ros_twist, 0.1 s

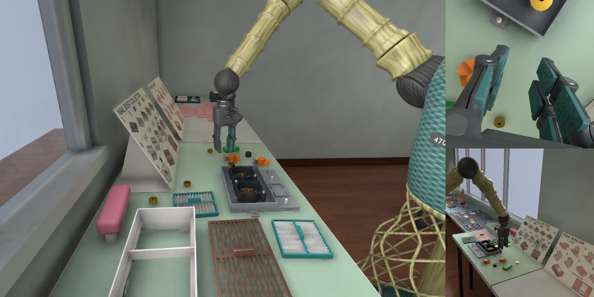R 683 -361 94, 0 -1 -100, 97 24 0, 36. Base. Camera 797 507 426, -12 -92 -36, -99 11 4

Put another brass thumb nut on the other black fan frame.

twist: {linear: {x: 0.035, y: -0.155, z: -0.018}, angular: {x: 0.05, y: 0.01, z: 1.20}}
gripper: {position: 0.036}
cmd_vel: {linear: {x: 0.000, y: 0.000}, angular: {z: 0.00}}
